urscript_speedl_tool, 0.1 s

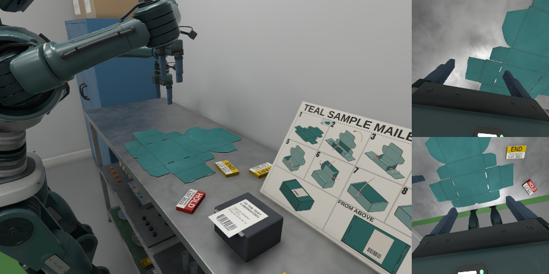R -123 161 912, 0 100 0, 56 0 -83, 110. L -199 314 1186, -1 100 2, 56 2 -83, 110. Base. Camera 474, 0 40 92, 100 1 0

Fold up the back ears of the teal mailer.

speedl(in_tool([0.009, 0.034, 0.101, 0.00, 0.00, 0.00]), a=5) # right
rq_move(0) # right
speedl(in_tool([-0.032, 0.033, 0.044, 0.00, 0.00, 0.00]), a=5) # left
rq_move(0) # left
set_base([0.000, 0.000, 0.00])
